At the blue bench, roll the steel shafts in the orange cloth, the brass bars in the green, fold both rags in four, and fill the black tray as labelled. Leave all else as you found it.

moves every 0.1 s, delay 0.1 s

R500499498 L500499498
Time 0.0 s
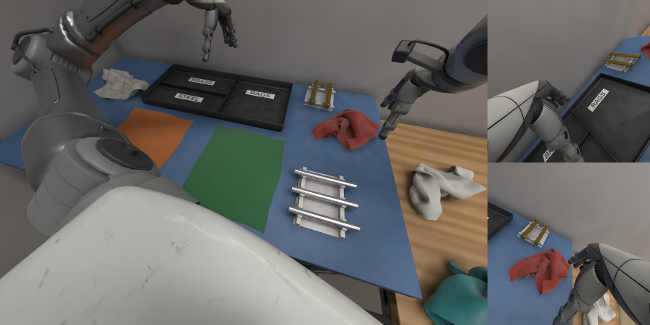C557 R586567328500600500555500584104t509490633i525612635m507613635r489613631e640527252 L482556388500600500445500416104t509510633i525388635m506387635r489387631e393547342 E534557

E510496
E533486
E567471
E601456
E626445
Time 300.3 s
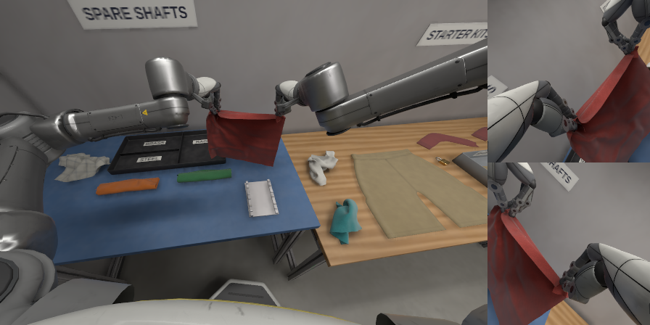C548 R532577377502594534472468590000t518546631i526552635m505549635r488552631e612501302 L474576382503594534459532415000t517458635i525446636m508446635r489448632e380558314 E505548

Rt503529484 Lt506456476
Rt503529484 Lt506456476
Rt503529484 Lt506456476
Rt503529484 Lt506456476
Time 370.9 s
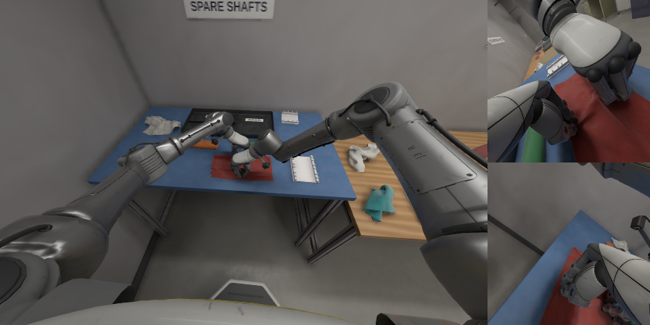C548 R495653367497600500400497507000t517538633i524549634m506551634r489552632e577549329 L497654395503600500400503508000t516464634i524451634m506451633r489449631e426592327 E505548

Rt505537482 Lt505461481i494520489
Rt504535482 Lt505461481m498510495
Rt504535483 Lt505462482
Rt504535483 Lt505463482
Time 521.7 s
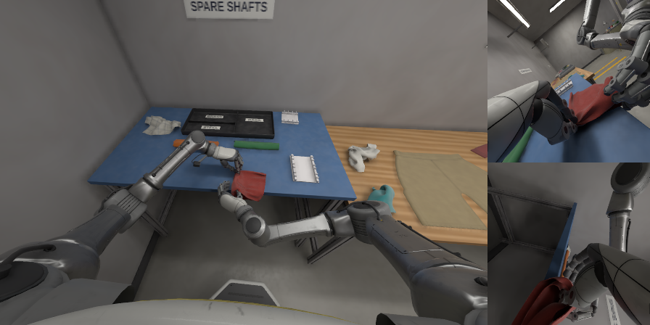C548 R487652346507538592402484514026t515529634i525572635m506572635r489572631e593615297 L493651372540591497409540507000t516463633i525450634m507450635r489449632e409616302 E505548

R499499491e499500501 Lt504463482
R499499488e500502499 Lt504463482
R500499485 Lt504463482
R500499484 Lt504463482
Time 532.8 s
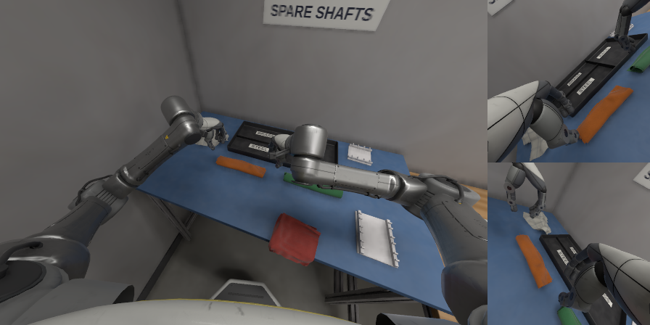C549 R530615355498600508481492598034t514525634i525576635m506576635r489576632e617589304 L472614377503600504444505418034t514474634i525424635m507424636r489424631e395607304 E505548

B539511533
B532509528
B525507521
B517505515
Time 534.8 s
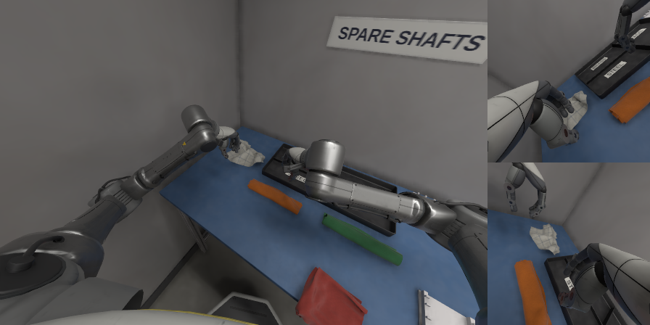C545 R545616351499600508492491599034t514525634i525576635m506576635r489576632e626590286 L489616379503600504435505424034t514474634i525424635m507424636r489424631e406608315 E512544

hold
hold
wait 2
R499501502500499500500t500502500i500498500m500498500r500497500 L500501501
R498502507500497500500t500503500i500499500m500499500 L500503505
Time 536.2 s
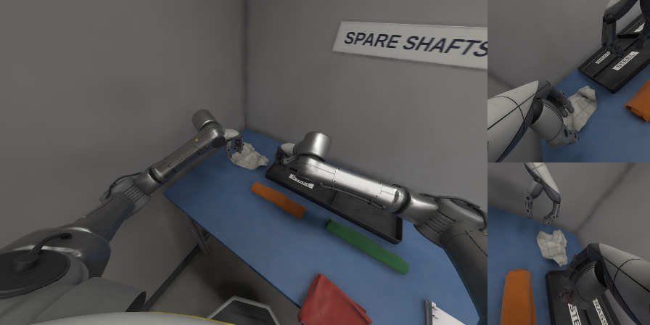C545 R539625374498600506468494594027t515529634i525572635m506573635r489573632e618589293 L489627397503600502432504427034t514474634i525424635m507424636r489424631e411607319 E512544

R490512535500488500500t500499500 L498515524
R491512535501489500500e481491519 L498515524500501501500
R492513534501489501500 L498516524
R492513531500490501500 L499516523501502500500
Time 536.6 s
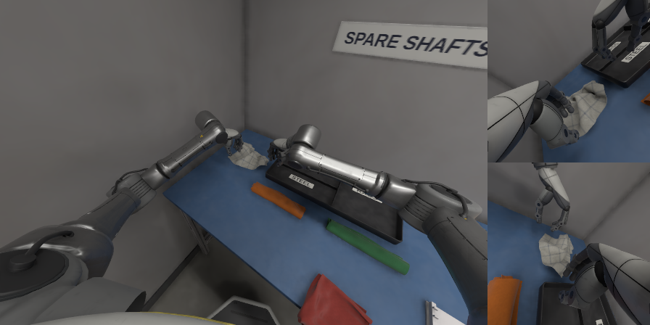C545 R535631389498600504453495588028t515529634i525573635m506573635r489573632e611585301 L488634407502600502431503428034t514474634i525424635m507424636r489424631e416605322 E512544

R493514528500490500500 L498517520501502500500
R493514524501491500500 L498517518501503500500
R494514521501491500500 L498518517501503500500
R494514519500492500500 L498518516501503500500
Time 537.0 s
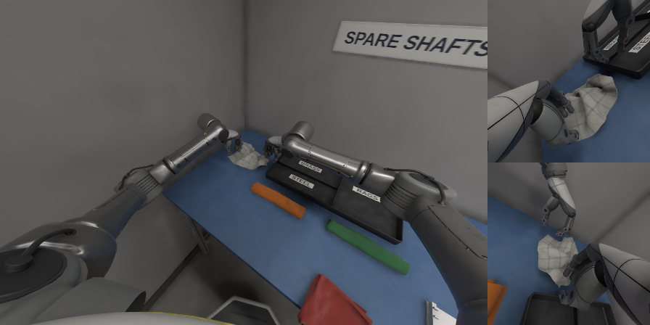C545 R532637399497600503441496581028t515529634i525573635m506573635r489573632e602583306 L487641416502600502428503431034t514474634i525424635m507424636r489424631e420603324 E512544

R495513516500493499500 L498517514501502500500
R496511513500494499500 L498514511501502500500
R497506509501496500500 L500508507
R499503504501498500500 L500504503500501500500
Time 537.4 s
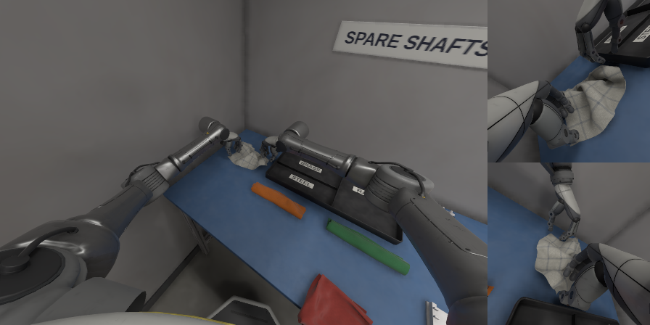C545 R530642405498600502434497575028t515529634i525573635m506573635r489573632e593582310 L486648421503600502426503433034t514474634i525424635m507424636r489424631e424602326 E512544

R500501500 L500501500
L500499499
hold
hold
R500501499500499500500 L501500499
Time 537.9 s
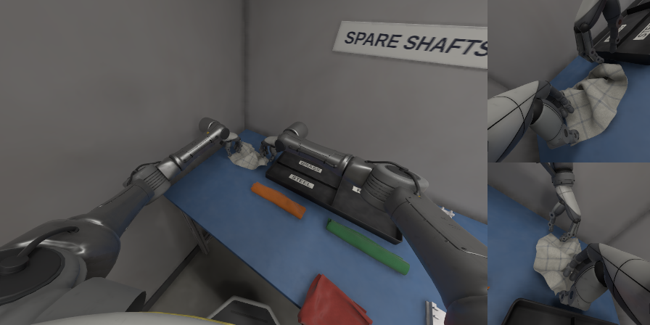C545 R530643406498600503434497575028t515529634i525573635m506573635r489573632e592582311 L486648421503600502425503434034t514474634i525424635m507424636r489424631e425602327 E512544

R500502499 L501501499
R500504499500498500500 L500502500
R500507499500498500500 L500503501
R499508500 L500503501
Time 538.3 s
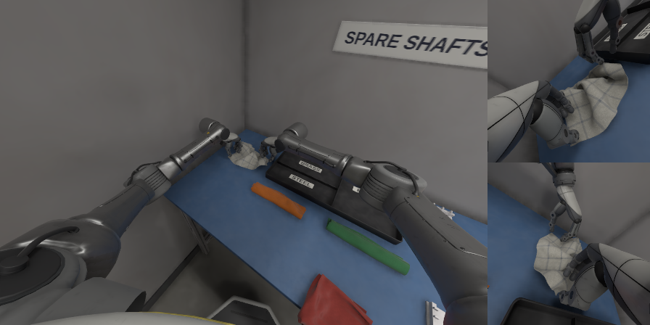C545 R530645406498600503432497573028t515529634i525573635m506573635r489573632e591583311 L486650422503600502425503434034t514474634i525424635m507424636r489424631e426602327 E512544

R498508501500499500500 L501503500
R497508502 L500503499
R496507503 L500503499
R495507504 L500503499
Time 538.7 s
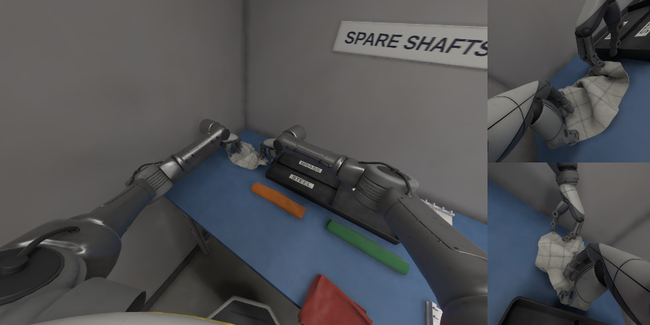C545 R528649408498600502431497572028t515529634i525573635m506573635r489573632e587584312 L486651423503600502425503434034t514474634i525424635m507424636r489424631e426602327 E512544

R496507504 L500503499
R497507502 L501503499
R499506501 L500504498
R499506500 L501503498
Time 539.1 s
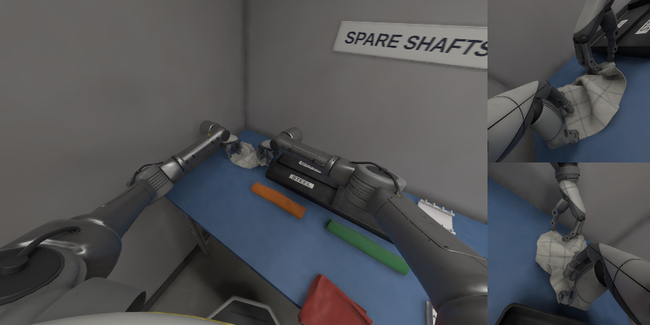C545 R527652410498600502431497572028t515529634i525573635m506573635r489573632e582585313 L486653423503600502425503434034t514474634i525424635m507424636r489424631e427602327 E512544

R500506500 L500503498
R500505500 L500502498
R500503500 L500501498
R500502499t500501500i500501501r500499500
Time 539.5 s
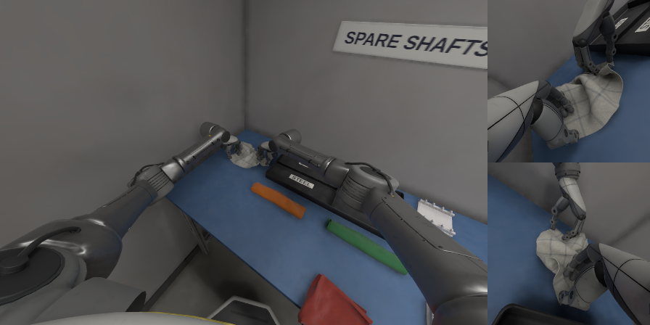C545 R526654411498600502431497573029t515528634i525572635m506573635r489573632e579586313 L486655423503600502425503434033t515474634i525424635m507424636r489424631e427603327 E512544

Rt500506499i500499500m500499500r500496500 L501501499
Rt501511498i500497499m500498500
Rt501513498i500496499r500497500
Rt501510498r500498500 Lt500501500
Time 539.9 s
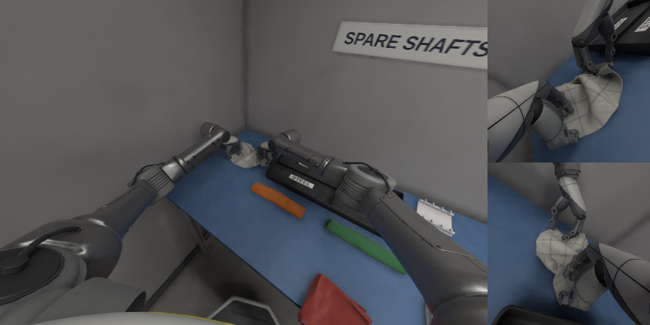C544 R526655411498600502431497573025t515530634i525571635m506572635r489570632e579586314 L486655423502600502425503434033t515474634i525424635m507424636r489424631e428603327 E512544

Rt500504499i500499500m500499500r500498500
Rt499500500m500499500r500498500
Rt499497501i500501501r500498500
Rt499497501i500502501
Rt500502500i500499500m500498500 Lt500498500i500503500m500503500r500503500
R500500498t501516495i499491497m500494498r500499500 L501501499t501496500i500505500m500506500r500505500
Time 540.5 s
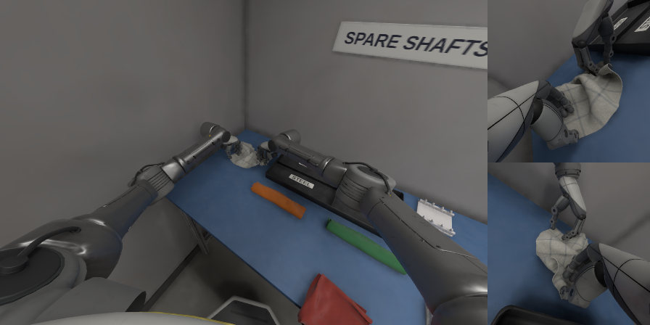C544 R526655411498600503431497573017t516537633i524569635m506570635r489566631e579586314 L486655423502600502425503434034t514474634i525424635m507424636r489424631e428603327 E512544

R499500499t503529488i498483494m500490497 L502501500i500505500r500505500
R498500500t503531485i498482493m500490496r500498500 L503501501t501495500i500505500m500506500r500505500
R498499501t502524487i498485494m500493497r500498500 L504501502i500505500m500506500r500505500
R498499501t502524487i498484494m500495498r500497500 L505501502t501494500i500505500m500506500r500505500
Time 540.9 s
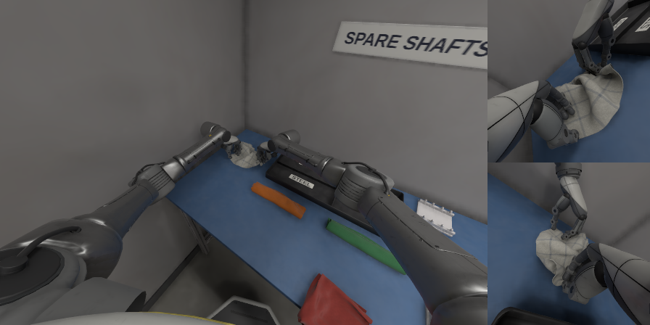C544 R526655412498600502431497573000t519548630i524563633m506561632r489565631e577586314 L486655424502600502425503434026t515474634i525431635m507431636r489430631e429602328 E512544

R497499501t502524487i498483494m500494499r500497500 L505501502t501494500i500505500m500506500r500505500
R498499501t502525486i498482493 L505501501t501493500i500505500m500506500r500505500
R498499501t503526486i498481493m499493498r500497500 L505501501t501492500i500506500m500506500r500505500
R498499501t503527485i498480492m499493497 L505501502t502491499i500506500m500506499r500505500
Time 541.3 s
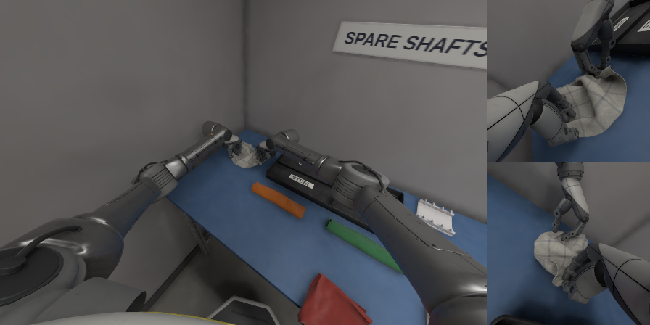C544 R525655413498600503431497573000t518548630i524563634m507560633r489562631e574585315 L488655425502600502425503434017t515471635i525437636m507439636r489437632e431601329 E512544

R498499501t503527485 L505501502t501496499i500506500m500506499r500505500
R499499500t503528485m500493497r500498500 L504501501i500506500m500506500r500506500
R499499499t503527485m500492497 L503500500i500506499m500505500r500506500
R499498499t503527485i496481492 Lt501493499i499503499m500500499r500506500
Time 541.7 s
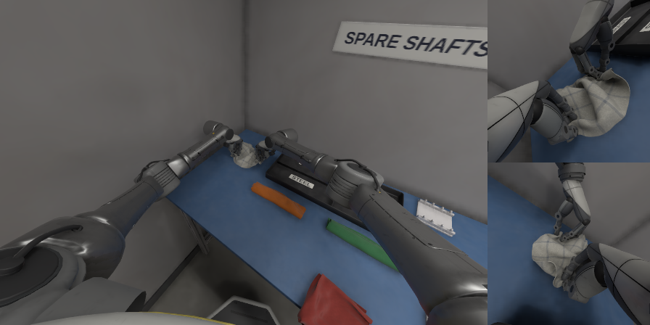C545 R524655414498600502431497573000t519549630i526561634m506560633r489559632e571584315 L489655426502600502425503434007t515468635i525444636m507446636r489443632e433600330 E512544

R500498498t503528485i496480492 Lt503477494i497510496m499504497
Rt503528485m500491496r500499500 L501499498t504463485i496516492m499508495
R501498497t503527485r500498500 Lt505461480i495520489m499511494
Rt502523487m500489496r500498500 Lt505462480i495521489
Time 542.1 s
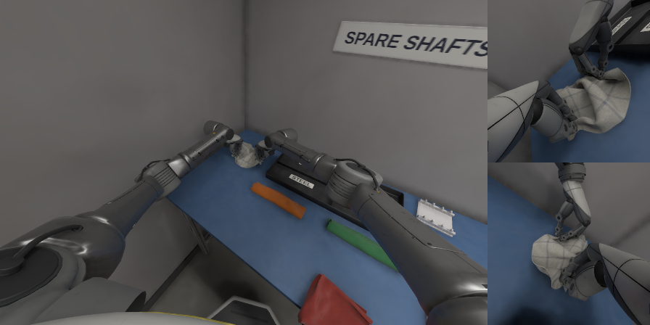C545 R524655414498600502431497573000t520555629i528555633m506561634r489558632e571584315 L489655426502600502425503434000t517461634i524448635m506449634r489448632e433600329 E512544

Rt502522487m500489495 Lt505463481
Rt502522487m500488495r500499500 Lt505463481i494522489m499510495
R501498497t502523486i492485493r500499500 L500498498t505463481
R501497496t502523486 L500497498t505463481m499511495
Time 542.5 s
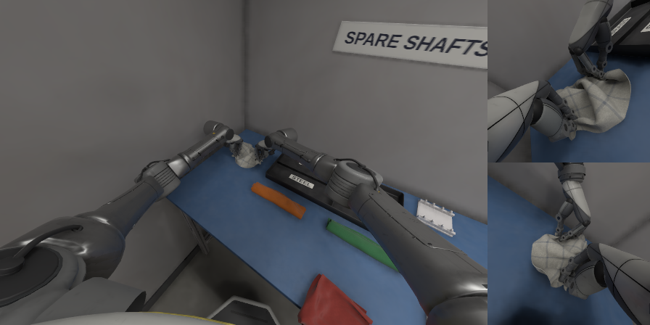C545 R523655414498600502431497573000t520556629i530555633m507561635r489556632e571584315 L489655426503600502425503434000t517459633i525448635m507449634r489448632e433600329 E512544

Rt502523486r500499500 Lt505462481i493523488
R500497497t502522486m499487494 L501498499t505462480
Rt502522486 Lt505462480m501511494
Rt502522486 Lt505463480
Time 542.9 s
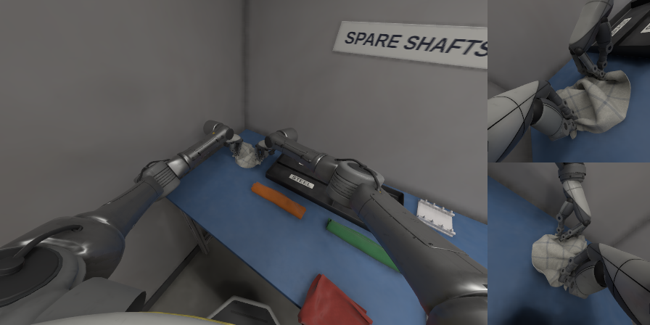C545 R523654414498600503431497573000t520557629i530555633m506561635r489555632e571584315 L489654426503600502425503434000t517458633i525447635m504450634r489449631e433600329 E512544

R501498497t502522487 Lt505463480
Rt502522487 L501498498t505463480
Rt502522487 Lt505463480
Rt502522486r500499500 Lt505463480
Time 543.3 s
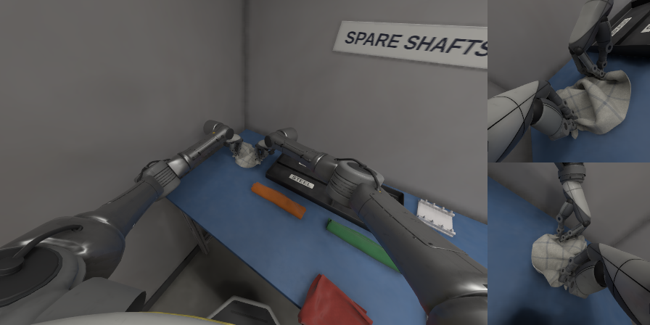C545 R523654414498600502431497573000t520557629i530555633m506561635r489555632e572584315 L489654426503600502425503434000t517458633i525447635m505450635r489449632e433600329 E512544

Rt502522486 Lt505463480
R501498496t502522486i491485493 Lt505463480
R502497495t502522486 Lt505463480
Rt502522487 Lt505463480
Rt502522487i492483492 Lt505463480
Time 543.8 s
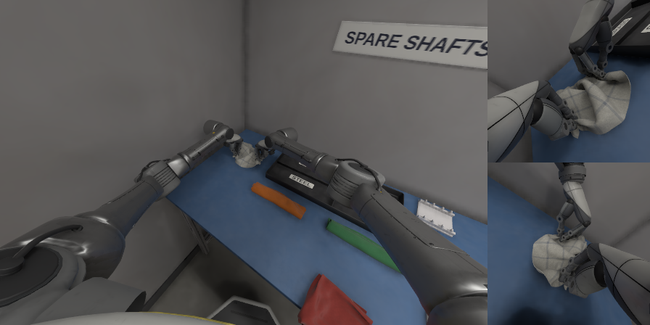C545 R524654414498600503431497573000t520558629i529556634m506561635r489554632e573584315 L489654426503600502425503434000t517458633i525447635m505450635r489449632e433600329 E512544

R500499497t502522487 Lt505463480
Rt502522486i493479490m500486494 Lt505463480
Rt502523486i499473488 Lt505463480
Rt502523485i498473487 Lt505463480
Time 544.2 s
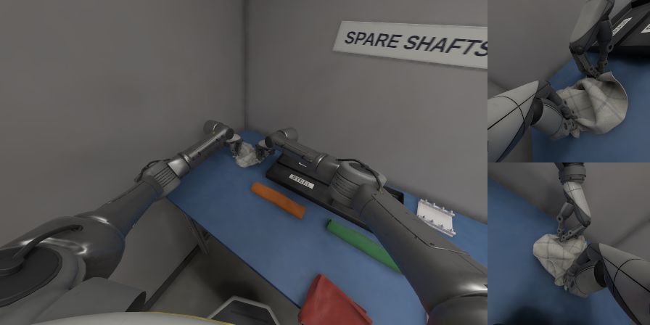C545 R524654414498600502431497573000t520557629i526562636m507560636r489554632e573584315 L489654426503600502425503434000t517458633i525447635m505450635r489449632e433600329 E512544

Rt502523485i493476488r500499500 Lt505463480
Rt502524485i495475488 Lt505463480
Rt502524485 Lt505463480
Rt502524486 Lt505463480
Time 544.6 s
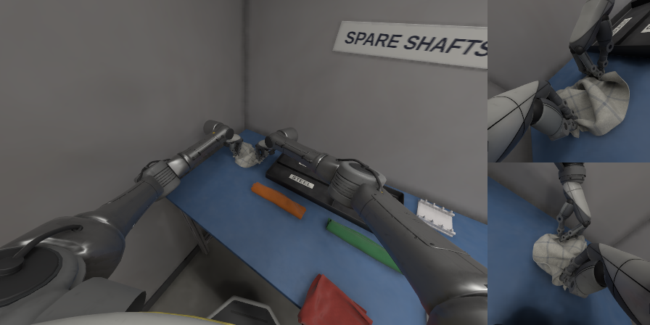C545 R524654414498600502431497573000t520557629i527561636m507560636r489553632e573584315 L489654426503600502425503434000t517458634i525447635m505450635r489449632e433600329 E512544

Rt502524485 Lt505463480
Rt502524485 Lt505463480
Rt502524485 Lt505463480
Rt502524485 Lt505463480
Rt502524485 Lt505463480
Rt502524485 Lt505463480
Rt502524485 Lt505463480
Rt502524485 Lt505462480
Rt502524485 Lt505462480
Rt502524485 Lt505462480
Rt502524485 Lt505462480
Rt502524485 Lt505462479
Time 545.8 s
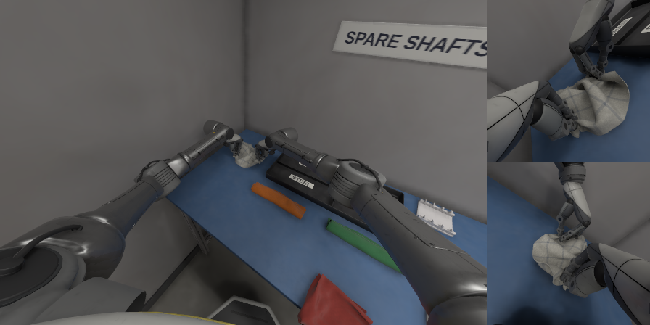C545 R524654414498600502431497573000t520557629i527561636m507560636r489553632e573584315 L489654426503600502425503434000t517458634i525447635m505450635r489449632e433600329 E512544

Rt502524485 Lt505462479
Rt502524485 Lt505462479
Rt502524485 Lt505462480
Rt502524485 Lt505462480
Rt502524485 Lt505462479
Rt502524485 Lt505462479
Rt502524485 Lt505462479
Rt502524485 Lt505462480
Rt502524485 Lt505462480
Rt502524485 Lt505462479
Rt502524485 Lt505462479
Rt502524485 Lt505462479
Rt502524485 Lt505462480
Rt502524485 Lt505462480
Rt502524485 Lt505462479
Rt502524485 Lt505462479
Rt502524485 Lt505462479
Rt502524485 Lt505462480
Rt502524485 Lt505462480
Rt502524485 Lt505462479
Rt502524485 Lt505462479
R501497497t502524485 L500497498t505462479
R501495497t502524485 L500495497t505462480
R501491496t502524485 L500492497t505462480
R501488496t502524485 L500489497501499500500t505462479
R502485496t502524485 L500484497t505462479
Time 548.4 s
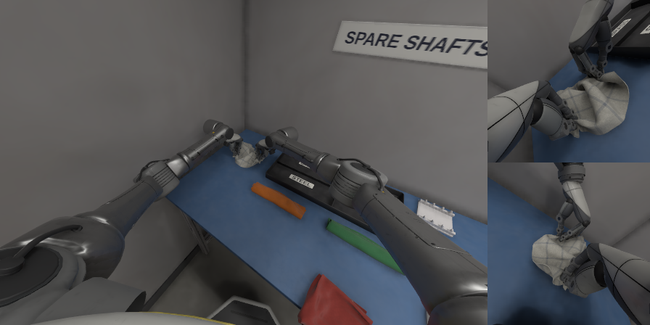C545 R524652414498600503431497573000t520557629i527561636m507560636r489553632e575583314 L489652426503600502425503433000t517458634i525447635m505450635r489449632e431600329 E512544

R502482496t502524485e505490503 L500483496500499500500t505462479
R501481496t502524485 L500481496t505462480
R501481496t502524485 L500482496500499500500t505462480
R502484496t502524485 L499483496500498500500t505462479
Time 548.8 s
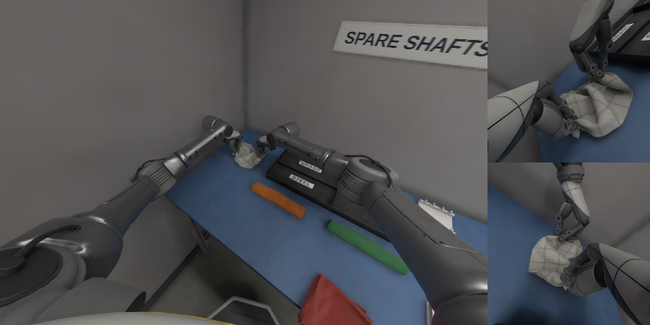C545 R524645413498600503431497573000t520557629i527561636m507560636r489553632e580580315 L489646425503600503426504432000t517458634i525447635m505450635r489449632e428599329 E512544

R501486497t502524485 L500486497t505462479
R501490497t502524485 L500490498t505462479
R501493498t502524485 L501493498t505462480
R501496498t502524485 Lt505462480
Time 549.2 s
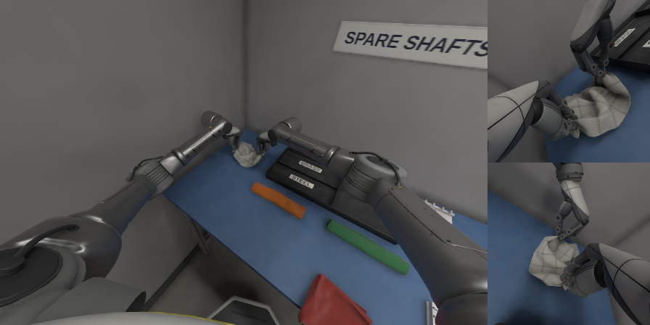C545 R524641413498600503431497573000t520557629i527561636m507560636r489553632e582578315 L488641424503600503427504431000t517458634i525447635m505450635r489449632e427598329 E512544

Rt502524485 L501497498t505462479
Rt502524485 Lt505462479
Rt502524485 Lt505462479
Rt502524485 Lt505462480
Rt502524485 Lt505462480
Rt502524485 Lt505462479
R500499498t502524485 Lt505462479
Rt502524485 Lt505462479
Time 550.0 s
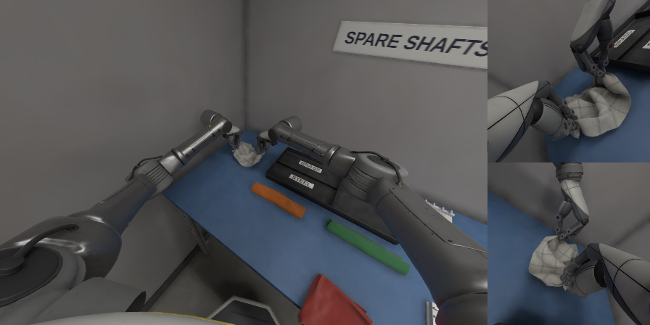C545 R524640413498600502431497573000t520557629i527561636m507560636r489553632e582578315 L488640424503600502427504431000t517458634i525447635m505450635r489449632e427598329 E512544

Rt502524485 Lt505462480
Rt502524485 Lt505462480
Rt502524485 Lt505462479
R501497498t502524485 L501498498t505462479
R501496497t502524485 L500496497500499500500t505462479
R502492496t502524485 L500493496t505462480
R503489494t502524485 L499488495500499500500t505462480
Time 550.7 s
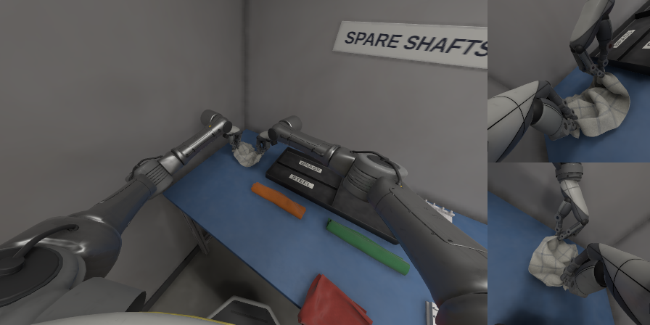C545 R524640413498600502431497573000t520557629i527561636m507560636r489553632e582578315 L488640424503600502428504431000t517458634i525447635m505450635r489449632e426598329 E512544

R503484494501501501500t502524485 L498484494501498500500t505462479
R504480493t502524485 L498480493501497500500t505462479
R505476491500502501500t502524485 L498476492500497500500t505462479
R506471491500502500500t502524485 L498472490500497499500t505462480
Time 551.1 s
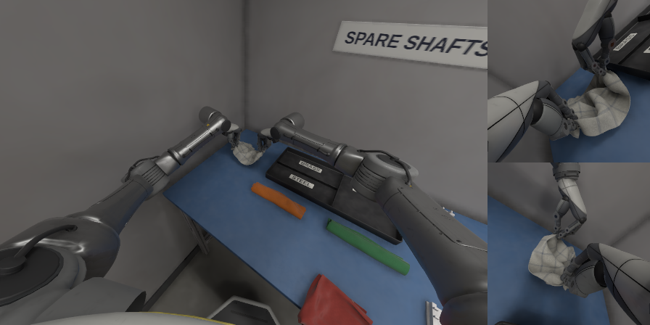C545 R525634411497600503432496573000t520557629i527561636m507560636r489553632e586576314 L488634422503600504430504429000t517458634i525447635m505450635r489449632e424598328 E512544

R506469490500502501500t502524485e515485499 L497468490500496499500t505462480
R506467489501502501500t502524485 L496467489500496499500t505462480
R506466489501503501500t502524485 L496466488500496500500t505462479
R506465489t502524485 L496466488501496500500t505462479
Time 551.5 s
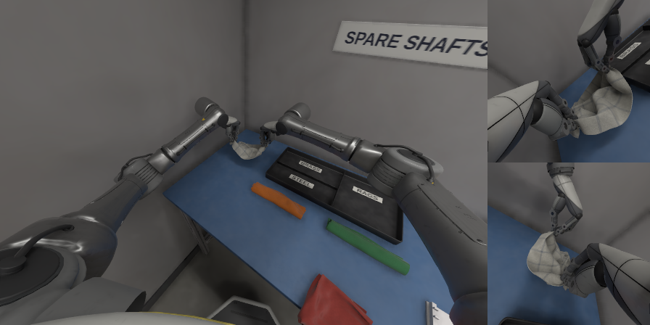C545 R528621408497600505435494576000t520557629i527561636m507560636r489553632e597570313 L486621418504600504434506425000t517458634i525447635m505450635r489449632e418596328 E512544

R506466489500502500500t502524485 L497466488501496500500t505462479
R507468488500503500500t502524485 L498467488500496499500t505462480
R508469487500503501500t502524485 L500468486500496499500t505462480
R510469485500503501500t502524485 L502469485500496499500t505462479
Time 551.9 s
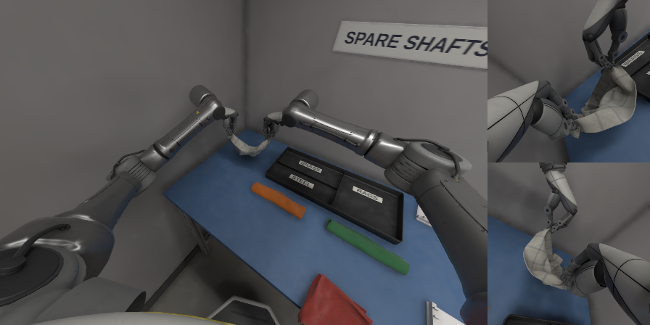C545 R530607404497600506438494578000t520557629i527561636m507560636r489553632e603564311 L485607414504600505439507421000t517458634i525447635m505450635r489449632e415593329 E512544

R511470483501503501500t502524485 L504471483501496500500t505462479
R512472481501504501500t502524485 L506472481501496500500t505462479
R513474480500504501500t502524485e518486491 L508473480501495500500t505462480
R514475478500504501500t502524485e519488489 L509475479500495500500t505462480
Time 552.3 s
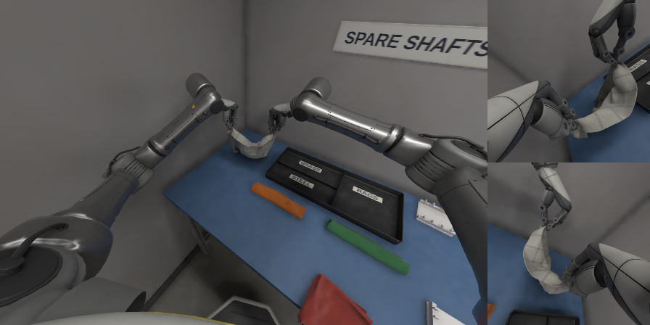C545 R535596397495600507442491581000t520557629i527561636m507560636r489553632e612559307 L486596407505600507444509418000t517458634i525447635m505450635r489449632e415591330 E512544

R514476477501504500500t502524485e519490488 L510476478500495499500t505462479
R515478476501504500500t502524486e520491486 L511477477501495499500t505462479
R515477477500504501500t502524486 L512476477501496500500t505462479
R515476477500505501500t502524485 L512476477501496500500t505462479
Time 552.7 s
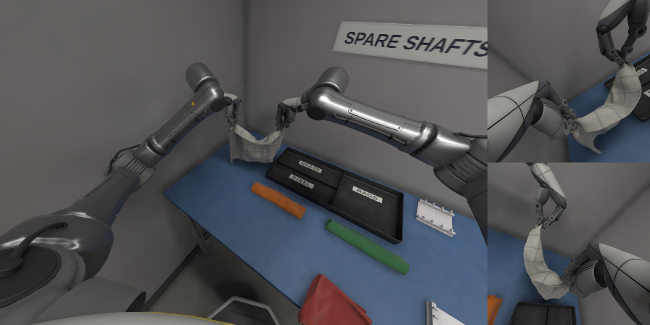C545 R540587390495599509446490584000t520557629i527561636m507560636r489553632e619556303 L490588400505599509449510414000t517458634i525447635m505450635r489449632e416590331 E512544

R515477476500505501500t502524485m498486493 L511476477500495500500t505462479
R515477476501504500500t502524485 L511477477500495499500t505462479
R514477477501504500500t502524485 L511477477501495499500t505462479
R514478478500504500500t502524485 L511478478501496500500t505462479e509487508
